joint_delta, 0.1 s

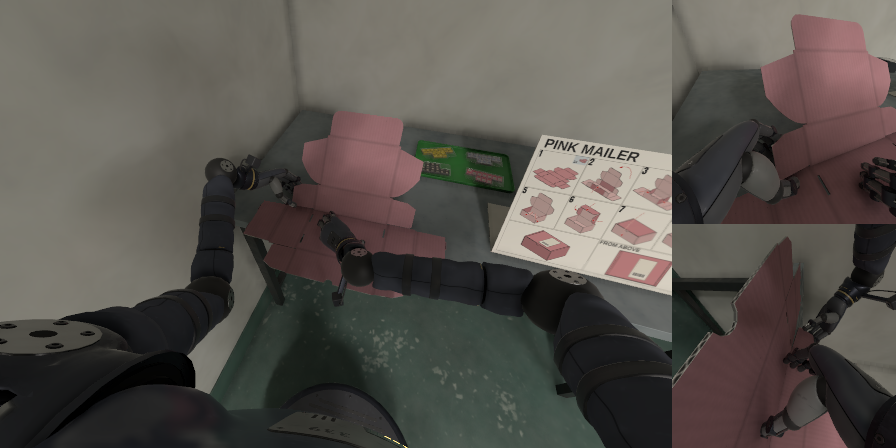R joints 62 8 -101 93 -3 -57 25, 537 120 16, 76 -16 -63, 24 97 5, 91, tips 15 -7 124, 21 100 126, 4 100 125, -12 101 122, -28 99 105. L joints 29 14 20 74 51 -82 -9, 615 290 38, -3 -65 -76, -100 6 -1, 44, tips 15 -19 124, 21 -78 125, 4 -79 125, -13 -78 121, -28 -80 109. Torso joints 659. Base. Head 16 51. Camera 121 21 585, 61 18 -78, 28 -96 0

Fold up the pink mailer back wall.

R488500498487492510513485t521513501i504494502m500500500r500500500l500502499 L445493511602497497517490t501491498i500506499m500503499r500504500l500504500 B500500500 E500500
